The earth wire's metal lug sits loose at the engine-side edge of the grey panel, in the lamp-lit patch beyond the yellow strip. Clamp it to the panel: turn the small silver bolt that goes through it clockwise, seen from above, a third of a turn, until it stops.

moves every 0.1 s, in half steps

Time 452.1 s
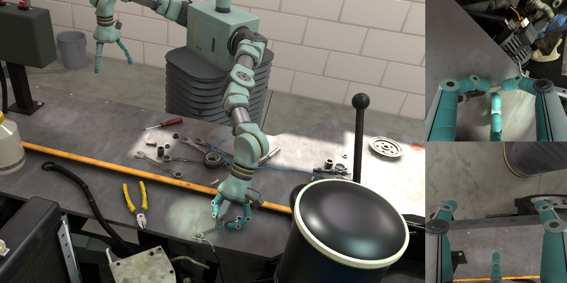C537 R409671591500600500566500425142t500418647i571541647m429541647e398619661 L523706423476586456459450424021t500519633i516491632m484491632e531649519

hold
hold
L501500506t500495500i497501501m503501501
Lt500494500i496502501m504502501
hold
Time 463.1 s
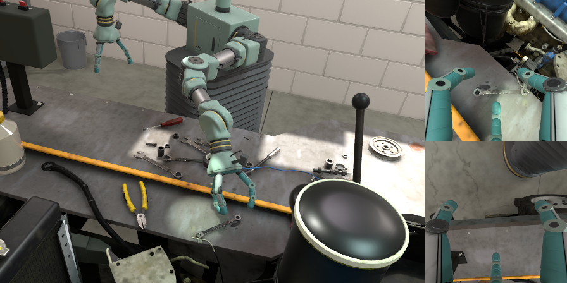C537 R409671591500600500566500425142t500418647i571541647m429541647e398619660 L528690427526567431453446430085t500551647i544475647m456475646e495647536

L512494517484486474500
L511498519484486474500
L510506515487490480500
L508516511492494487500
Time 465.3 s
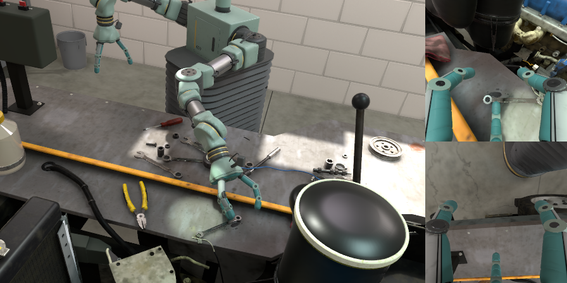C537 R409671591500600500566500425142t500418647i571541647m429541647e398619660 L533694427539555426448447433085t500551647i544475647m456475646e492659539

L509496489496512499500
L511498489494508499500
L514500486492506499500
L516502484492506499500
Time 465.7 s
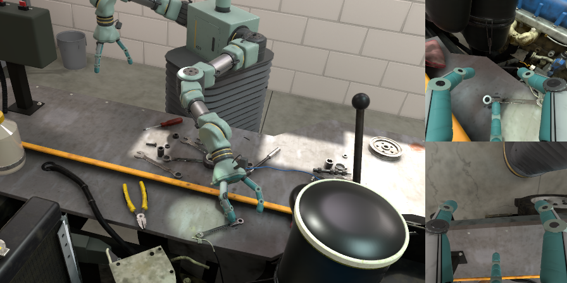C537 R409671591500600500566500425142t500418647i571541647m429541647e398619660 L534694425535553423444446437085t500551647i544475647m456474646e493658538

L519504479490504497500m501501501
L523508473490504497500
R502498498 L524512469488506498500m504503502e526518482
L527516462488510498500m506506503e530516482
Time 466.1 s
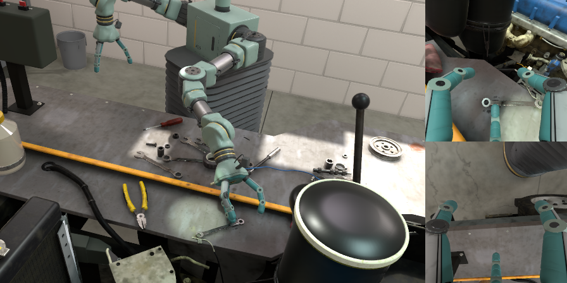C537 R409671592500600500566499425142t500418647i571541647m429541647e398619660 L534692423531551420441444441090t500551647i544475647m451469644e495657536

L531520458487514496500m508508503e534518479
L532520451487514494500m510511504e539528475
R505500489 L532522453485510494500m512513505e534536479
Lm516515505
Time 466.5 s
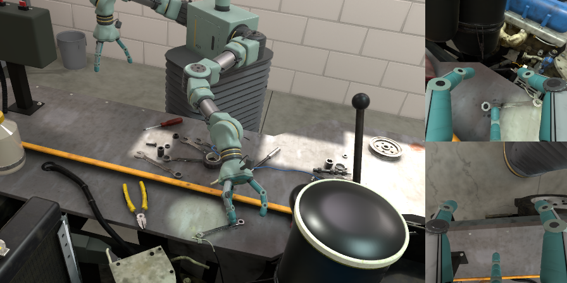C537 R409671593500600499566499425142t500418647i571541647m429541647e398619660 L535692422523552418437444447094t500551647i544475647m446466643e499654533

Lm520517506
Lm523518505
Lm526518505
R503498494 Lm529519505
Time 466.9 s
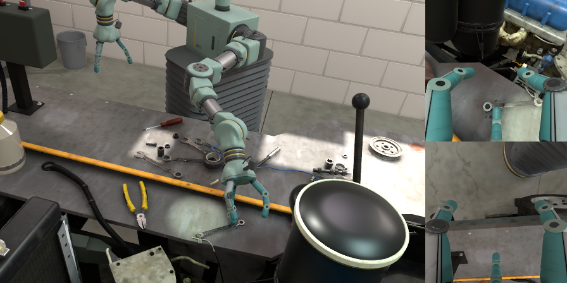C537 R409671592500600500566499425142t500418647i571541647m429541647e398619659 L536692421520554418436444447094t500551647i544475647m444469644e500654532

L521526461479490491500m531519504
L523524459477482491500m532520503
L524522456473480492500m532520501
L503506494502502500500t500502500i502499500
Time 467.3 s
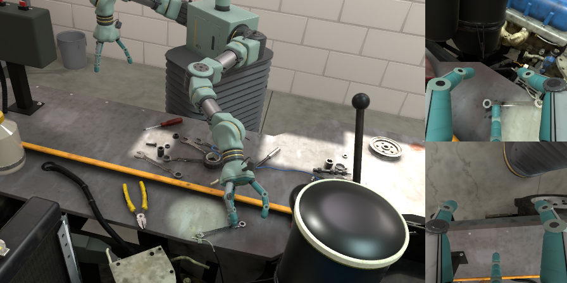C537 R409671592500600500566499425142t500418647i571541647m429541647e398619659 L536692421523554419438444445091t500551647i544475647m449470646e500653532

L503506496502504500500
hold
Li501499500m523517498
L511494491487496496500
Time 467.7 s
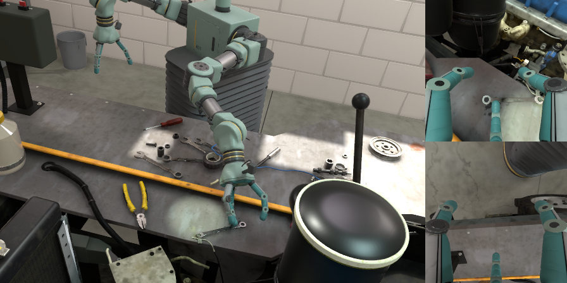C537 R409671591500600500566500425142t500418647i571541647m429541647e398619660 L535694421520559422437446444087t500552647i545474647m457474649e499650533

R503498504 L511494491487496496500m521516497
L512498482485496492500
L515498476480494487500m520516496
L520500467476494487500m520516496
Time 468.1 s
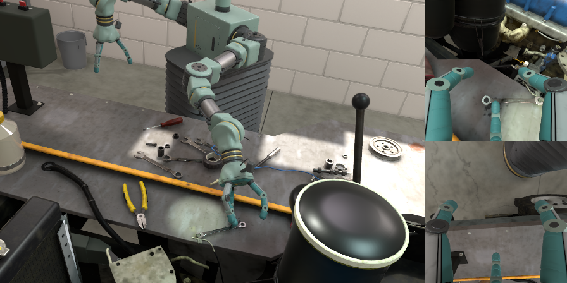C537 R409671592500600500566500425142t500418647i571541647m429541647e397619661 L535693421522556420436446445089t500552647i545474647m455473648e498652533

L525502460474494489500m520517496
L528506456473496494500m521518496
L532510453471496496500
R503498492 L536514449471496496500m526523498
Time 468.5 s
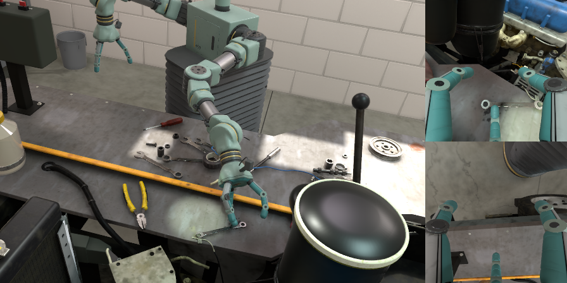C537 R409671593500600499566499425142t500418647i571541647m429541647e398619660 L535692420524551417435444448094t500553647i545474647m450468644e499656533

L537516447469496494500m527525500
R503500492 L538516440471498494500m529526500
L503508492502500500500t500501500i501500500m530527500e495498505
R505500491 Lm532527500
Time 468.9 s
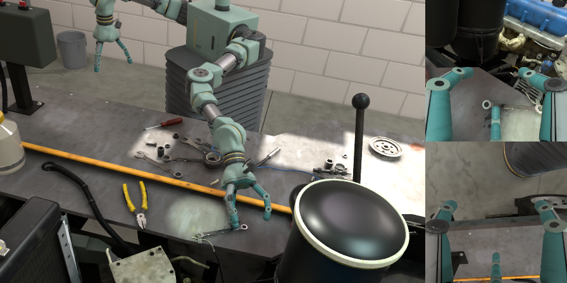C537 R409671592500600500566499425142t500418647i571541647m429541647e398619659 L537692419521551416436442449093t500553647i545474647m449471644e501657532

L497504494m531525500
hold
L507492489m524521498
L505494489m523521498
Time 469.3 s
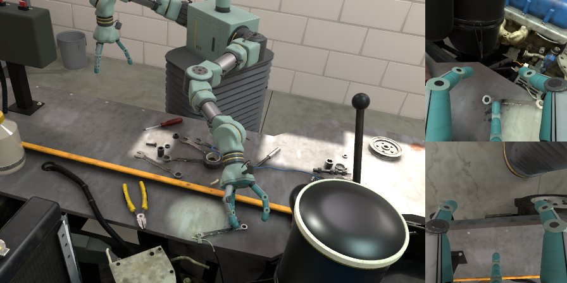C537 R409672591500600500566500425142t500418647i571541647m429541647e398619660 L536694420521555419436445446089t500553647i546474647m456474647e499654533

L505496489m522521497
L505496491m521521497
R505498495 L509496491m519520496
L509496493m518520496
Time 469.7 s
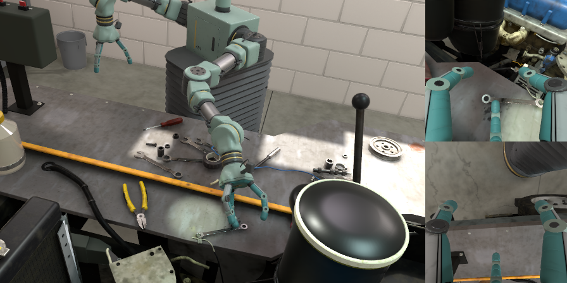C537 R409672592500600500566500425142t500418647i571541647m429541647e398619661 L535694420522553418436445447087t500553647i546474647m458475648e498655534

L507498495m517519496
L506498497m515518496
R502498500 L502496500m514517497
L500494502m512515497
